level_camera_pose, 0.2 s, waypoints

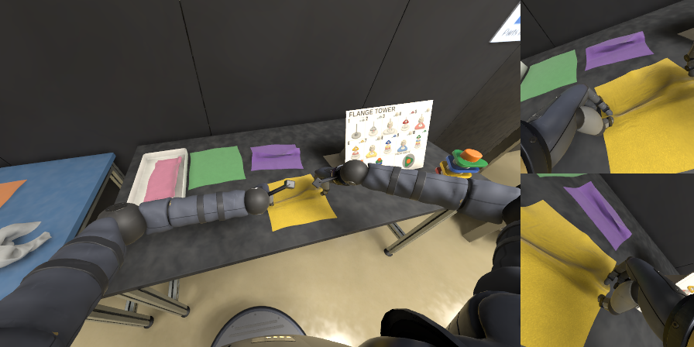R 243 551 444, 9 100 0, -27 2 96, 11, tips 15 28 123, 16 65 124, 7 43 73, -10 40 65, -21 39 58. L 44 563 391, 36 93 9, 28 -2 -96, 0, tips 13 -39 123, 17 -53 125, 7 -45 63, -10 -43 56, -22 -42 50. Base. Head -8 46. Camera 580, 0 72 70, 100 0 0
R561638361509600500473502596011t500500500i500500500m500500500r500500500l500500500 L511641348536593509528498404000t500500500i500500500m500500500r500500500l500500500 B500500500 E500500

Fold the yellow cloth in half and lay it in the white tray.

R561640361509600501473502596014t499495501i499505501m500500501r500500501l500500501 Lt503493498i501506497m500501501
